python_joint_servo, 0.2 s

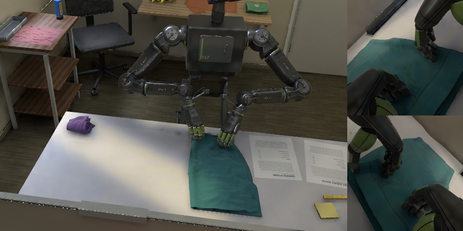R joints 34 43 -66 130 20 -72 56, 366 -74 775, -1 10 -100, 93 37 3, 52, tips 15 13 124, 21 80 125, 4 80 125, -12 80 121, -28 83 109. L joints 46 41 -76 121 28 -62 50, 395 52 767, -1 -8 -100, -85 53 -3, 51, tips 15 -14 124, 21 -80 126, 4 -80 126, -12 -81 121, -27 -83 109. Torso joints 373. Base. Camera 1911 -216 2027, -80 1 -60, -2 100 4
right.servo_j([0.588, 0.750, -1.157, 2.262, 0.346, -1.253, 0.985])
right.gripper.move(0.052)
right.move_thumb(0.015, 0.013, 0.124)
right.move_index(0.021, 0.080, 0.125)
right.move_middle(0.004, 0.080, 0.125)
right.move_ring(-0.012, 0.080, 0.121)
right.move_little(-0.028, 0.083, 0.109)
left.servo_j([0.803, 0.723, -1.331, 2.113, 0.489, -1.079, 0.880])
left.gripper.move(0.051)
left.move_thumb(0.015, -0.014, 0.124)
left.move_index(0.021, -0.080, 0.126)
left.move_middle(0.004, -0.080, 0.126)
left.move_ring(-0.012, -0.081, 0.121)
left.move_little(-0.027, -0.083, 0.109)
torso.move(0.373)
base.move(0.000, 0.000, 0.000)

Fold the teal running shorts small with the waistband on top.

right.servo_j([0.579, 0.743, -1.162, 2.255, 0.331, -1.248, 0.987])
right.move_thumb(0.015, 0.014, 0.124)
left.servo_j([0.798, 0.746, -1.328, 2.117, 0.495, -1.061, 0.871])
left.move_thumb(0.015, -0.013, 0.124)
